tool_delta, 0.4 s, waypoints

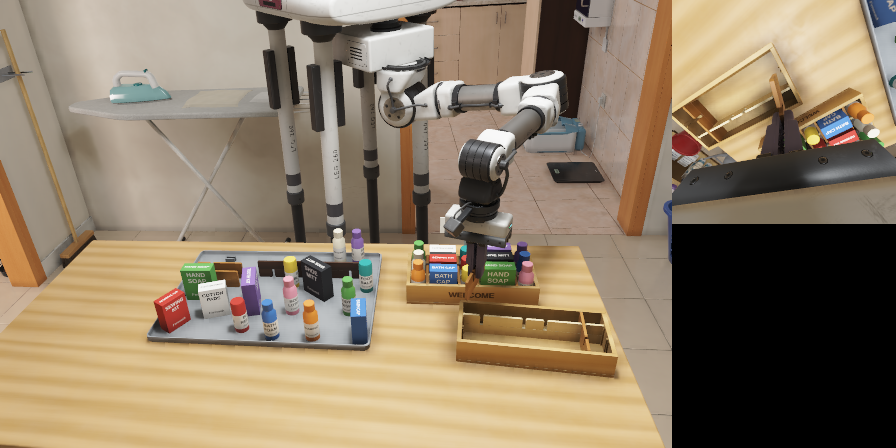R 219 612 886, 0 100 0, -87 0 49, 4. Base. Camera 759, -4 49 87, 100 7 0

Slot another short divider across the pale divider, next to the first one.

R494384521501501473496 B500500500
